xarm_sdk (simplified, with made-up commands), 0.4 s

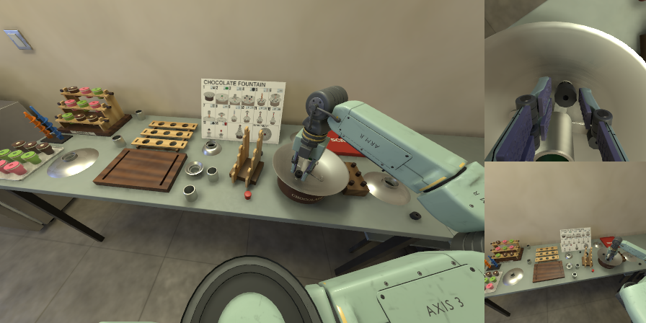R 630 -144 127, 1 0 -100, 51 86 0, 31. Base. Camera 237 10 549, 70 9 -71, 12 -99 0
arm.set_servo_cartesian([630.5, -144.3, 127.3, 180.0, 0.3, 149.4])
arm.set_gripper_position(222)
base.move(0.0, 0.0, 0.0)

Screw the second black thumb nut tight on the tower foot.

arm.set_servo_cartesian([630.7, -144.3, 127.3, 179.9, 0.2, 143.6])
arm.set_gripper_position(124)
base.move(0.0, -0.1, 0.0)
